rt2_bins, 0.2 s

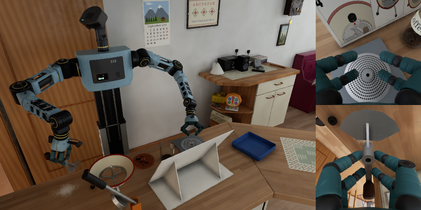R 495 -329 1120, -11 -22 -97, 89 -46 0, 17, tips 19 -17 130, 19 16 130, -19 13 129, -19 -12 129. L 451 399 992, 68 -30 -67, -41 -91 0, 32, tips 19 24 109, 19 -24 109, -19 -25 109, -19 25 109. Base. Camera 1368 -198 1765, -83 34 -45, 40 92 -4

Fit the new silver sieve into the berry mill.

0 128 128 128 128 128 128 251 128 128 128 128 128 128 128 128 128 128 128 128 128 128 124 128 128 128 182 128 128 128 128 128 128 128 128 128 128 128 128 128 128 128
